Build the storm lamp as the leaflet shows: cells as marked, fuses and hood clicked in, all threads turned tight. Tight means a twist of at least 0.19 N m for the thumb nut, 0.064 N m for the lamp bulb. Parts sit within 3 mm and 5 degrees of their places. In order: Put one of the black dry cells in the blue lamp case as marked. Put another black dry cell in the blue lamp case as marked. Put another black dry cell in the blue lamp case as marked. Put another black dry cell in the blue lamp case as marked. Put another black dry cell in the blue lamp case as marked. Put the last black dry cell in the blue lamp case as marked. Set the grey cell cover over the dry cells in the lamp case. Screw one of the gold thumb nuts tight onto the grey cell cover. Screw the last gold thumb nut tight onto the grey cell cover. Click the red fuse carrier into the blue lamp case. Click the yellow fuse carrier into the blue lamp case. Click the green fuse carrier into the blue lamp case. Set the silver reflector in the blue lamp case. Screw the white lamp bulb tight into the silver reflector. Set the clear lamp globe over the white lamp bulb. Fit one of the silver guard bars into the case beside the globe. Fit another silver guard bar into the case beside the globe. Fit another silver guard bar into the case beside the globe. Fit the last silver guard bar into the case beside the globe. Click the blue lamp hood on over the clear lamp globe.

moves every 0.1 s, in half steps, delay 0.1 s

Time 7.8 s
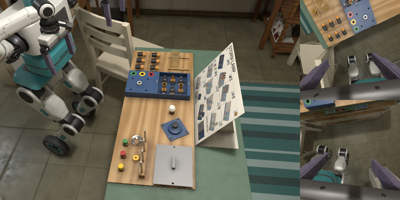C550 R407694465500600500462500408128e348638420 L462678527499600500462499407128e435626596

hold
B500500495
B500500484
B500500468
R499500498 B500500453
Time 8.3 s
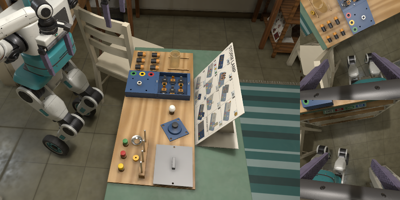C550 R405694464500600500460500408128e345638420 L462678525499600499460499408128e436626594

L498500497 B500500442
B500500434
R499500498 B500500430
B500500431
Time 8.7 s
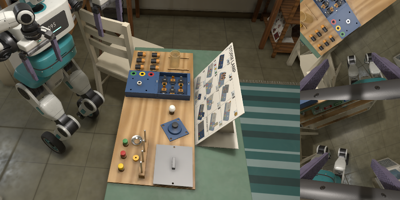C550 R392694456500600500445500416128e325638423 L457678507499600500446499416128e444626579

L502500499 B500500435
B500500443
B500500455
R501500502 L501500502 B500500469
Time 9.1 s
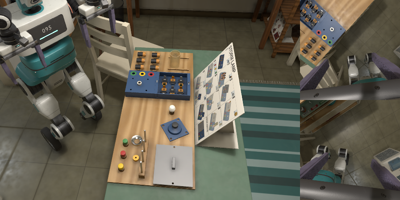C550 R373694450500600500429500430128e302638431 L448678485499600500429500430128e449626560

B500500485
L502500503 B504500497
R503500500 B514500501
B527500500
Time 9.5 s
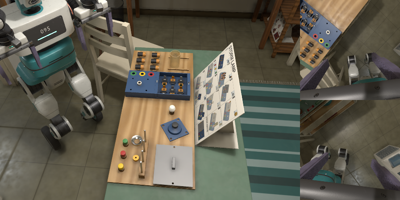C550 R369694449501600500426500433128e296638434 L446678481500600500426500433128e451626554

B539500499
B549500499
B556500499
B561500499
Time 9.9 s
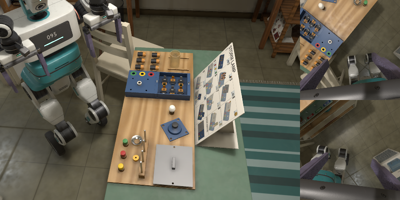C550 R382694435500600500426500433128e307638422 L458678467500600500426499433128e461626543

B563500499
R500500500 B563500500
B560500500
B554500499
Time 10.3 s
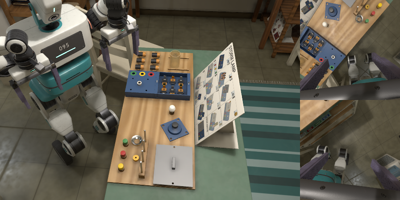C550 R401694415500600500426500433128e325638402 L477678447499600500426499433128e480626523

B546500499
B537500499
B525500500
B513500500
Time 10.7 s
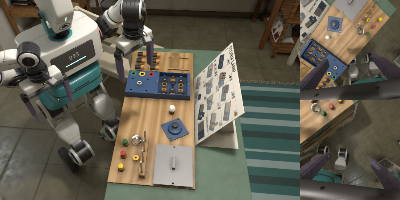C550 R413694400500600500426500433128e339638387 L490678432499600500426499433128e494626507

B503500504
B499500513
B499500526
B500500539
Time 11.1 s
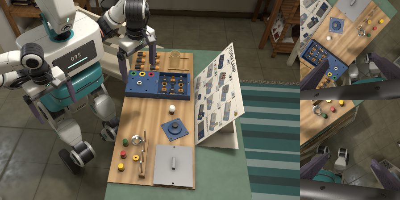C550 R416694400500600500427500431128e343638384 L492678434499600500428500431128e496626506

B501500550
R501500502 L501500502 B501500559
B500500567
L500500503 B500500572
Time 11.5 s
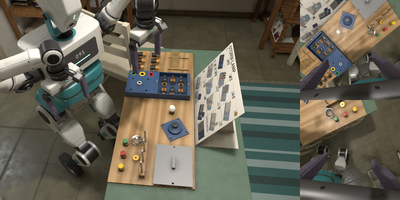C550 R431694404500600500439500421128e359638377 L500678449499600500440499420128e493626520

B500500575
B500500575
B500500574
R500500500 B500500569
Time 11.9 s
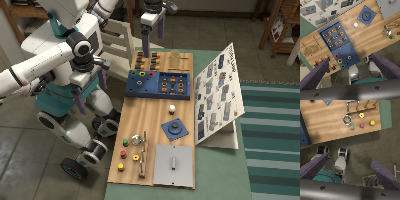C550 R448694412500600500456500410128e386638371 L506678471499600499457499410128e484626541

B500500562
B500500554
B500500544
L502500499 B500500532
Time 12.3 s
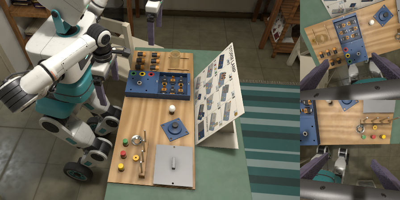C550 R463694424500600500476500403128e409638371 L508678494500600499476499403128e472626557

B500500518
R499500498 L500500497
hold
R499500498 L499500498
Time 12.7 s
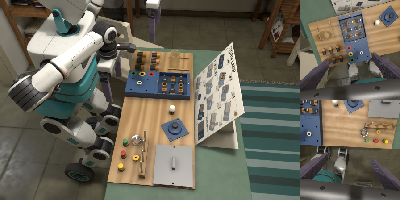C550 R466694428500600500481500402128e416638372 L508678499500600499481499402128e468626561

hold
hold
L500524513500498500460
L499552528500496500460
L499576546500496500460
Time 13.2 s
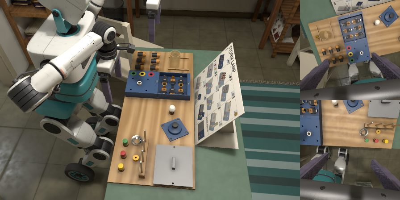C550 R466694427500600500480500402128e416638372 L508679499500600499481499402128e468627562

L499590553500494500500e515540568
L499600556500494500500e515546568
L500604554500494500460e510540560
L500606550500494500460e507536550
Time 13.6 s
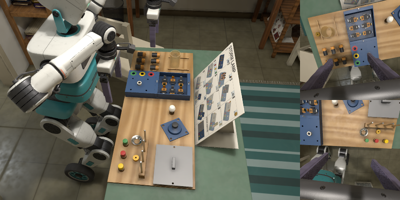C550 R466694427500600500480500402128e416638372 L507699510500600500485500401092e471634576

L498610544500496500466e512542543
L499612536500496500500e523558538
L500614527e527562530
L500610520e528564524
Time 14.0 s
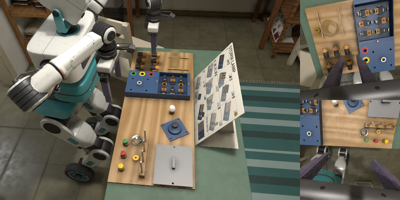C550 R466694427500600500480500402128e416638372 L507723520500600500489500401039e474644586

L500602513e528558514
L499582506500498500500e525550507
L500560503e518542504
L500532500e510526503
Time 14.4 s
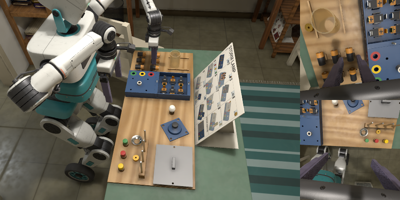C550 R466694427500600500480500402128e416638372 L507743523500600500490500401039e480657590

L500510500
hold
hold
L501516502500502500500
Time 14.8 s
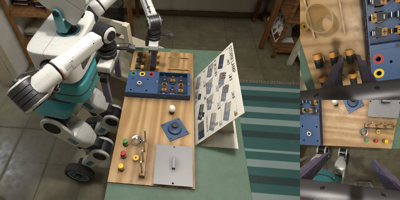C550 R466694427500600500480500402128e416638372 L507749523500600500490500400039e481660590

L501530502502504499500
L501534502
L501528502
L500518500
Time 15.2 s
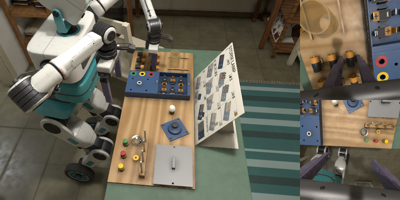C550 R466694427500600500480500402128e416638372 L507755523500600501489501401039e482662589

hold
hold
hold
L500500500500500500479
hold
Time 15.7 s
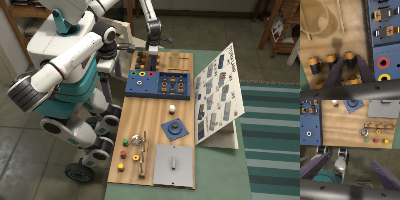C550 R466694427500600500480500402128e416638372 L507757523500600501489501401039e483663589

hold
hold
hold
hold
L500486500500500500493
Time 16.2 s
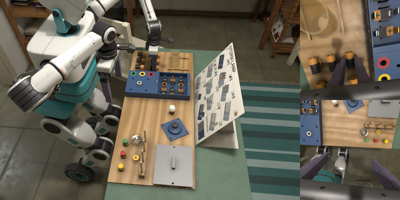C550 R466694427500600500480500402128e416638372 L507757523500600501489501401025e483663589

L502460499500498500500
L511438484499486498500
L524426465500466500500e503462470
L538432447500448500500e516458444
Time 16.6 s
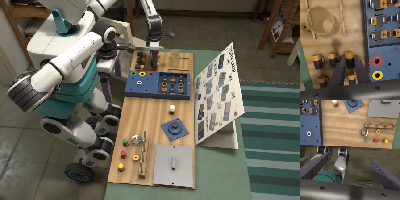C550 R466694427500600500480500402128e416638372 L509747521501600500497500400025e482661589

L549454432500434500500e524466425
L553476424500428500500e530478413
L555492422499426498500e529490411
L557500423498426497500e526498414
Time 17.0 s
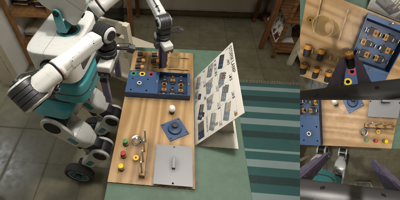C550 R466694427500600500480500402128e416638372 L518738508500600501539501408025e487653573

L556504424499426498500e522504409
L556506424499426498500e518510407
L556508421498426497500e516518407
L556512424498428497500e511526407
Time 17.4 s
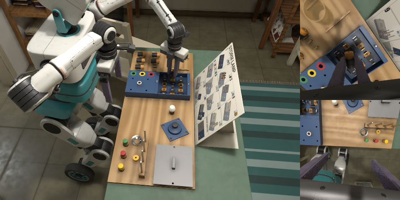C550 R466694427500600500480500402128e416638372 L531739489499600501586501449025e492654553

L551516430499430498500
L539526449500448497500
L519540476500476497500
L506538495
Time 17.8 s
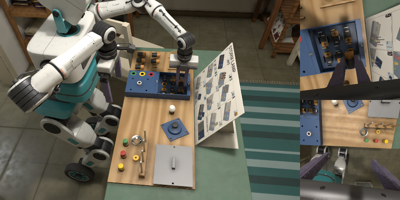C550 R466694427500600500480500402128e416638372 L540743476499600501599501490025e494662533

L502520503499500498500
hold
hold
hold
L500502500
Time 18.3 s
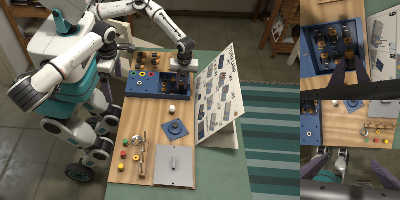C550 R466694427500600500480500402128e416638372 L541747476500600500600500491025e494664533

L499506498
L499510498500502500500
L500510500
L500510500
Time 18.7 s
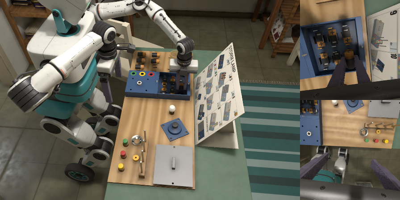C550 R466694427500600500480500402128e416638372 L541749476500600500599500490025e495665533

L499510498
L499510498
L499510498
L502510499
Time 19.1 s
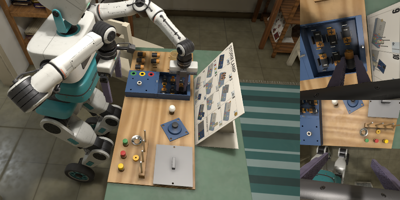C550 R466694427500600500480500402128e416638372 L541751475500600500599500490025e495666532

L502510499
L500508500
hold
hold
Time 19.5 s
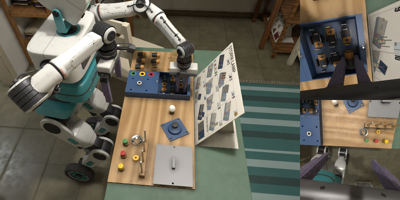C550 R466694427500600500480500402128e416638372 L541753475500600500599500490025e495667532

hold
L500500500500500500510
L500500500500500500509
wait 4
L500486500
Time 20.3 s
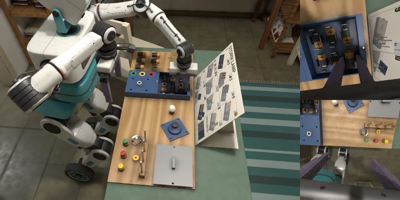C550 R466694427500600500480500402128e416638372 L541753475500600500599500490034e495667532

L498460501e494476502
L483444515500514500500e491456524
L457446539500536500500e489444563
L435462560500552500500e488444591
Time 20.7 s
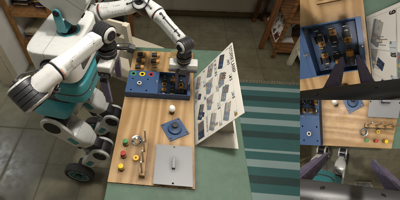C550 R466694427500600500480500402128e416638372 L539746476500600500599500486034e494662534

L422480570500562503500e485456601
L416494575500568503500e480470601
L414504579501570502500
L414508579501570502500
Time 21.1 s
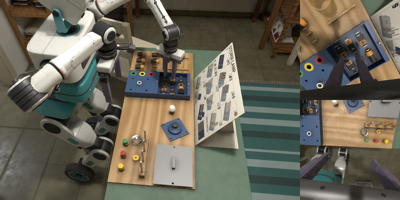C550 R466694427500600500480500402128e416638372 L526741489501600500587499450034e491652556

L414508576502570503500
L414510576502570503500e470504587
L415512577501570502500e464508586
L417516576501568502500e463516582
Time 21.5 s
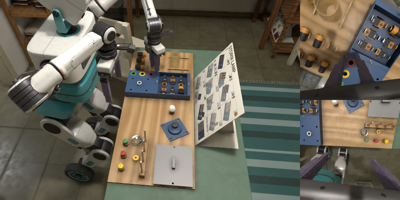C550 R466694427500600500480500402128e416638372 L505742507501600499544499410034e484651576

L422522570502564503500
L437526556502552503500
L457530539501536502500
L477526522503520500500
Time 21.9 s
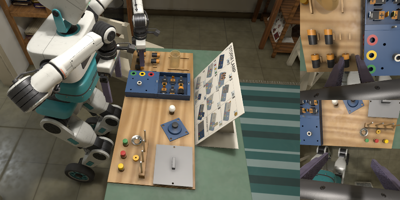C550 R466694427500600500480500402128e416638372 L489746522500600499499499400034e477656593

L492514509
hold
hold
hold
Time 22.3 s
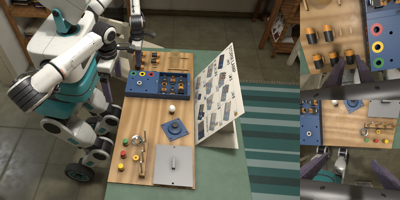C550 R466694427500600500480500402128e416638372 L486750525500600500490500400034e476658595

L501514502498502501505
L502530503e508532507
L501534502e511534504
L500528500
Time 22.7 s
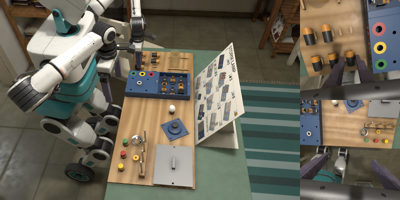C550 R466694427500600500480500402128e416638372 L486754525500600500489500401034e477661596

L500516500
L500506500500502500500
hold
hold
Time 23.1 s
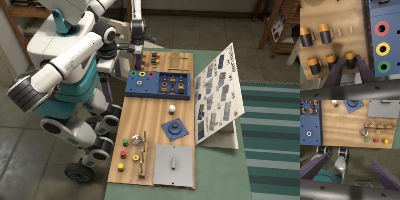C550 R466694427500600500480500402128e416638372 L486757525500600500489500401039e478664596

hold
hold
L500500500500500500479
hold
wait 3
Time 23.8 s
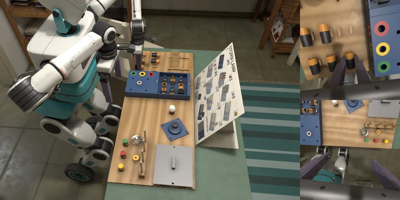C550 R466694427500600500480500402128e416638372 L486757525500600500488500401025e478664596

L500500500500500500492
L502482499
L503454498500502500500
L517434480500518500500
L542428452500544500500
